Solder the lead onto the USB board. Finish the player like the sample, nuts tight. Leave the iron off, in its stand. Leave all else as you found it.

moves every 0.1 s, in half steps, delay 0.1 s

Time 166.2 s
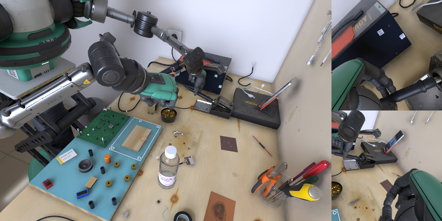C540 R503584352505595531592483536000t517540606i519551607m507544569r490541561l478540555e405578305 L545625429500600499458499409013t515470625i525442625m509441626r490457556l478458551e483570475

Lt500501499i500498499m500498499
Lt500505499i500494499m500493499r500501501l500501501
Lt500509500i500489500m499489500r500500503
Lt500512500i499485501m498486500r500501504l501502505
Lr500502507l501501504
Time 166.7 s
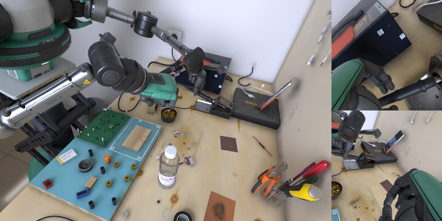C540 R503584352505595531592483536000t517539605i519551607m507544569r490541561l478540555e405578305 L545625429500600499458499409034t515478624i525430625m508429625r490458559l478460553e483570474

Lt500504500l501502504
Li499498500r500501505l500500504
Lr500500502
Lr500500502l500500502
hold
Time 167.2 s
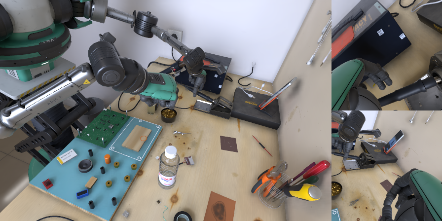C540 R503584352505595531592483536000t517539605i519551607m507544569r490541561l478540555e405578305 L545625429500600500458499409043t515483624i524424625m507424625r490460566l478461559e483570474

hold
L500470500
L500438500
L501416498500502500500
L501416498502508499500e508464506
L501434496503520495500e504468515
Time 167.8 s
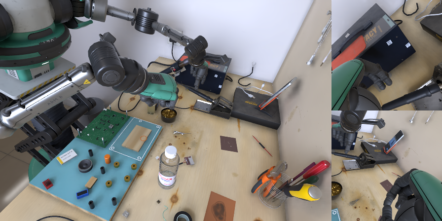C540 R503584352505595531592483536000t517539605i519551607m507544569r490541561l478540555e405578305 L546611429500600500456500410043t515483624i524424625m507424625r490460566l478461559e484564475

L502454493504532493500
L504470493506540492500
L504476491506540490500
L504478491506540490500
L504478491506540490500
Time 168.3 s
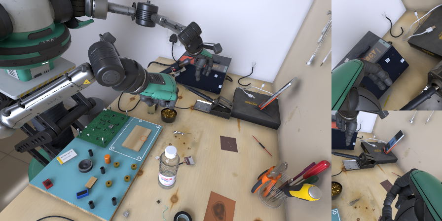C540 R503584352505595531592483536000t517539605i519551607m507544569r490541561l478540555e405578306 L547603427507600503433507426043t515483624i524424625m507424625r490460566l478461559e483561481

L506478492506540492500
L506478492504540491500
L504478491504540491500
Rt500502500 L504478491504540491500e490486532
L504478491506540490500e490484532
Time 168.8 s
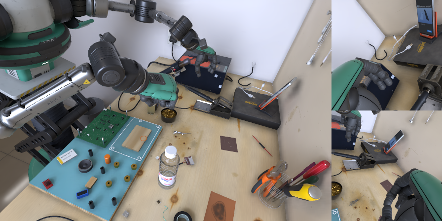C540 R503584352505595531592483536000t517539605i519551607m507544569r490541561l478540555e405578306 L548597425517599504411517458043t515483624i524424625m507424625r490460566l478461559e481558490

L504476493506540490500
Rt501502499 L504478493506540492500
L506476492504540491500
L506478492504540491500
L504478493504538491500
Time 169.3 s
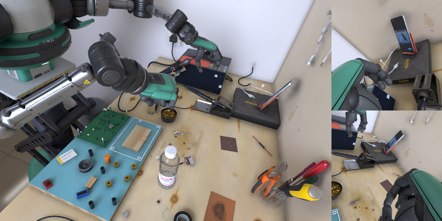C540 R503584352505595531592483536000t517540606i519551607m507544569r490541561l478540555e405578305 L550591422525597501403525492043t515483624i524424625m507424625r490460566l478461559e477556498

L504478493504540491500
L504478493504540491500
L504478493506540490500
L506478492506540490500
L506478492504540493500
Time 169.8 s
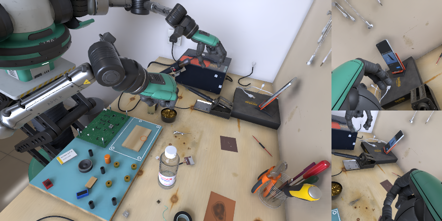C540 R503584352505595531592483536000t517540606i519551607m507544569r490541561l478540555e405578305 L552586420532595496409532527043t515483624i524424625m507424625r490460566l478461559e473554505

Rt500501499 L506478492504540493500e488486518
L506476492504540491500
L507478494504540491500
L505478495504538491500
L504478493506538490500
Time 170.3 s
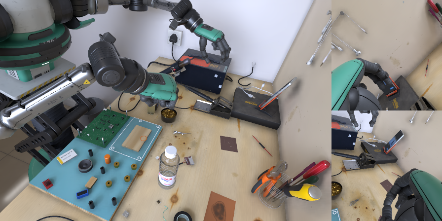C540 R503584352505595531592483536000t517539605i519551607m507544569r490541561l478540555e405578305 L554580418536593488427536558043t515483624i524424625m507424625r490460566l478461559e471552508

L506478492506538490500
L507480494504534493500
L503488497503522495500
hold
hold
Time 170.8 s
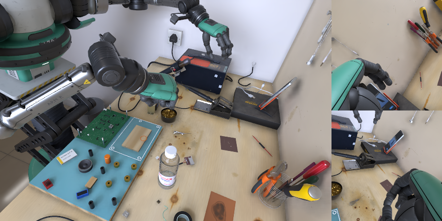C540 R503584352505595531592483536000t517539605i519551607m507544569r490541561l478540555e405578305 L555577416537591482444537574043t515483624i524424625m507424625r490460566l478461559e471551508

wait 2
Li500499500
Lt516493501i501489500m500495501r500500501
Lt540474494i502468496m500479503r500500517l501502505
Lt551453478i502450485m499455498r496473548l497493529
Lt536438461i502449474m498441485r492421545l488457544
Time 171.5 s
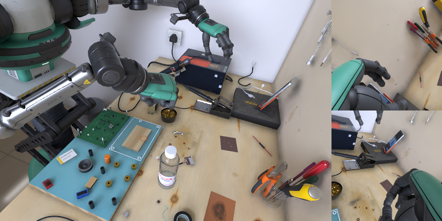C540 R503584352505595531592483536000t517539605i519551607m507544569r490541561l478540555e405578305 L555577416537591483444537574048t555459619i526392621m507400628r490459590l481462569e471551508

Lt501437455i501469481m498453480r493403514l477424524
Lt487459470i500487490m498475484r497425483l483429498
Lt488481485i500495495m499489491r501476488l496458482
Lt494496498i501501500m500502502r501497497l502491493
Lt496507509i502512510m500549519r501528515l502504503
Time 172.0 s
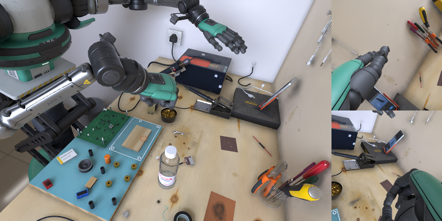C540 R503584352505595531592483536000t517539605i519551607m507544569r490541561l478540555e405578305 L555577416537591483444537574027t559398574i527360601m504352608r483363605l460382590e471551508

Lt490515516i502521516m501597499r504577507l507543515
Lt481520517i501525517m501594457r507595467l515575492
Lt481517512i501517510m500554442r506566442l516569461
Lt485510505i500511505l516533455
Lt493503499l506505474
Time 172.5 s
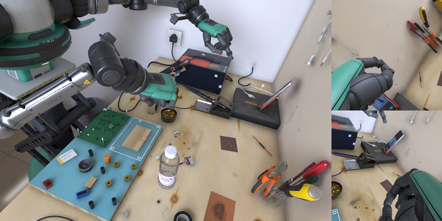C540 R503584352505595531592483536000t517539605i519551607m507544569r490541561l478540555e405578305 L555577416537591483444537574000t535420595i529388620m505461571r490463566l478463565e471551508

Lt498502500i500502501m500500494l500498492
Lm500499495r500499496l500500495 B500500501
Rt500502500 Lt500502501l500500496 B496500508
B490499521
B482497538
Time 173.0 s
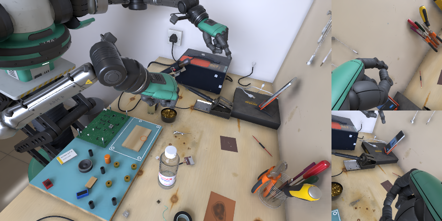C540 R504585355504595531591483538000t517540606i519551607m507544569r490541561l478540555e406578307 L554577421537591484442536573000t533422595i529390621m505460564r491462559l478463554e467551511

Rt501502499 B475496552
B469495564
B466495571
B465494576
B465493576
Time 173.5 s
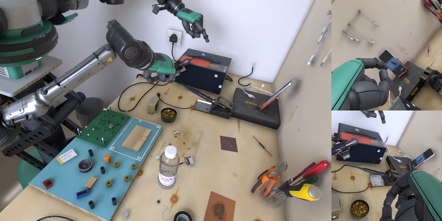C540 R499584388498595531580483558000t517540606i519551607m507544569r490541561l478540555e415578319 L533577463540591492427537558000t533422595i529390621m505460564r491462559l478463554e429551532

B466493574
B469495566
B474496556
B480497542
Rt500501499 B487498528
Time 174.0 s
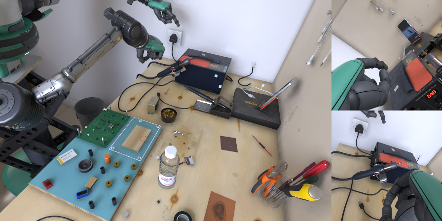C540 R487584418491595530566483574000t517540606i519551607m507544569r490541561l478540555e421578332 L504577499541591501417537541000t533422595i529390621m505460564r491462559l478463554e388551543

hold
hold
hold
hold
hold
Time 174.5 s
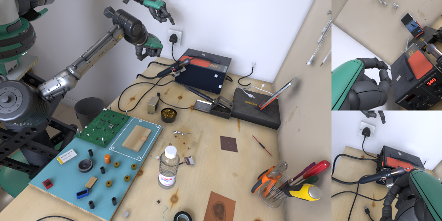C540 R487585420490595530564483575000t517539605i519551607m507544569r490541561l478540555e422578334 L503577501541591502416537539000t533422595i529390621m505460564r491462559l478463554e385551544

hold
hold
hold
R501502496 L500504500
R506512476495502497500t501500500i500500499 L500526500
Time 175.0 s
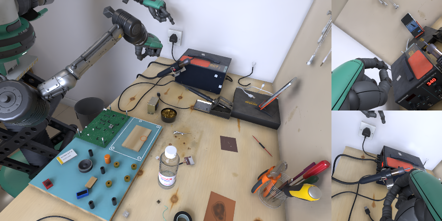C540 R487584420490595530564483575000t517539605i519551607m507544569r490541561l478540555e422578333 L502577502541591502416537539000t533422595i529390621m505460564r491462559l478463554e385551544

R513524449488506495500t500496500i499506500m500500502r500500502l500500501 L498554499
R520536424483508492500t500492501i498511501m500499504r500500503l501498503 L497582497
R525544410481510491500t500491501i498511501m500499505r500501503l501499504 L499598496500502500500
R527548403479510491500t500494501r500500502l501499503 L499608498
R527550403479510491500t500498500r500500502 L499608498
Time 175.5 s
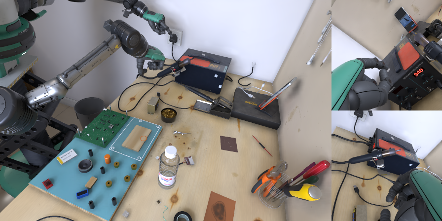C540 R492594401498599517568489572007t517531606i518563608m507543573r490541565l479539559e416578325 L502597501541591501416537540000t533422595i529390621m505460564r491462559l478463554e384557543

R527548403479510491500i500501500 L498608499
R527548403479512491500r500499501 L497608497
R527548403479512491500 L498608499500502500500
R527550403478510489500 L497604497e513534486
R527550403476510490500 L498590499
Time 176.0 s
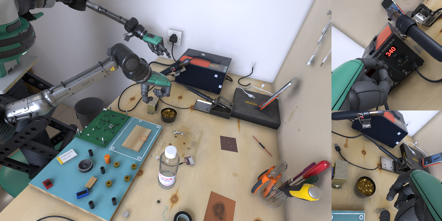C540 R500607376507600499574496567008t517531606i518564608m507543574r490540566l479539560e409578317 L501625500541591501416537541000t533422595i529390621m505460564r491462559l478463554e386565541

R526550406479510491500 L499568498
R520554416481510493500i500499500 L500538500
R517558427486508494500e481500484
R511560441491504496500
R507560452
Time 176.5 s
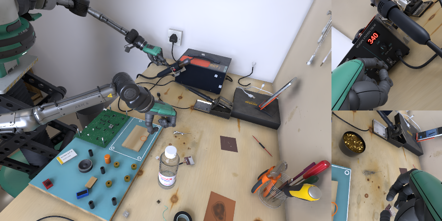C540 R506621355512598484579500562008t517531606i518563608m507543574r490540566l479539560e405578313 L501634500541591501417537541000t533422595i529390621m505460564r491462559l478463554e388570539

R504558462
R502552470 L500500500
R500532484
R498512494
hold
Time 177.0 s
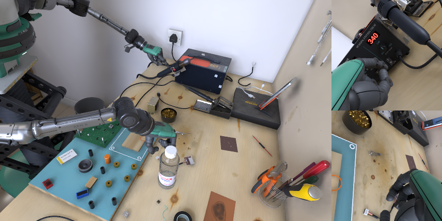C540 R506631349512598484579500562008t517531606i518563608m507543574r490540566l479539560e403580313 L501634500541591501417537541000t533422595i529390621m505460564r491462559l478463554e388570539

hold
hold
hold
L511506495
L524514489500502500500
L536520486
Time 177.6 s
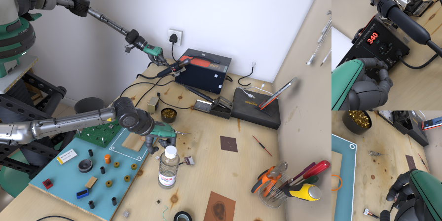C540 R506631349512598484579500562008t517531606i518563608m507543574r490540566l479539560e403580313 L503636499541591501417537541000t533422595i529390621m505460564r491462559l478463554e390571538

L540520487500502500500
L536520486500502500500
L532516487
L519510493
hold
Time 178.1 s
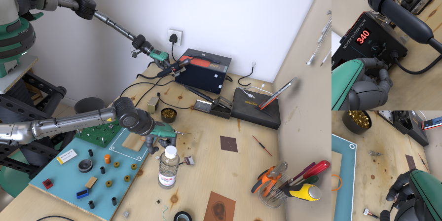C540 R506631349512598484579500562008t517531606i518563608m507543574r490540566l479539560e403580313 L511641496540591500417537543000t533422595i529390621m505460564r491462559l478463554e399571531

hold
hold
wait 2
L502500499
L506500498
L509498495
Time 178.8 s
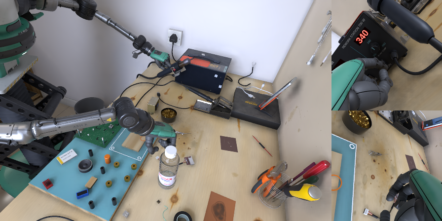C540 R506631349512598484579500562008t517531606i518563608m507543574r490540566l479539560e403580313 L512641496541591500417537543000t533422595i529390621m505460564r491462559l478463554e399571531

L511498495
L510500493
L511500495
L513500494i500497499
L515498494
